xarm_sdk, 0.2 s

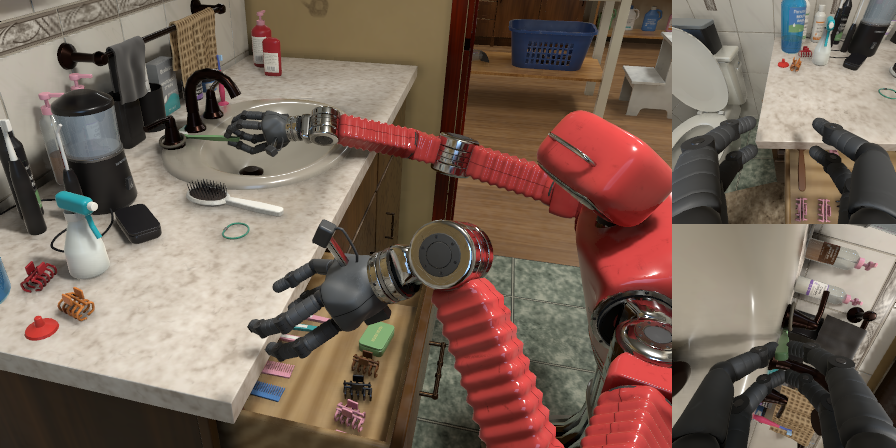R 1005 -257 877, 99 4 -16, 14 32 94, 6, tips 18 -12 147, 18 10 146, -18 5 145, -18 -4 145. L 629 420 937, 85 0 -53, 0 -100 0, 62, tips 18 39 147, 18 -39 147, -18 -39 147, -18 39 147. Camera 413 917 1392, 23 -82 -52, -96 -27 -1
right.set_servo_cartesian([1005.4, -257.3, 876.6, 99.6, 18.4, 95.3])
right.set_gripper_position(40)
right.move_thumb(17.8, -12.0, 146.5)
right.move_index(18.4, 10.0, 146.0)
right.move_middle(-18.4, 5.0, 145.0)
right.move_ring(-18.4, -4.1, 145.0)
left.set_servo_cartesian([628.5, 419.6, 937.2, -179.9, -57.7, -0.2])
left.set_gripper_position(418)
left.move_thumb(18.4, 39.0, 146.7)
left.move_index(18.4, -39.0, 146.6)
left.move_middle(-18.4, -39.0, 146.6)
left.move_ring(-18.4, 38.9, 146.6)

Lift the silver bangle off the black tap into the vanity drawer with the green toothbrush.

right.set_servo_cartesian([1005.2, -253.4, 878.7, 99.7, 18.4, 95.4])
right.set_gripper_position(0)
right.move_thumb(18.8, 21.0, 125.5)
right.move_index(19.4, -33.2, 114.8)
right.move_middle(-18.4, -32.9, 115.1)
right.move_ring(-18.4, 34.7, 114.1)
left.set_servo_cartesian([628.7, 420.1, 937.2, -179.9, -57.7, -0.1])
left.set_gripper_position(422)
left.move_thumb(18.4, 39.4, 147.0)
left.move_index(18.4, -39.3, 146.7)
left.move_middle(-18.4, -39.3, 146.7)
left.move_ring(-18.4, 39.3, 146.7)
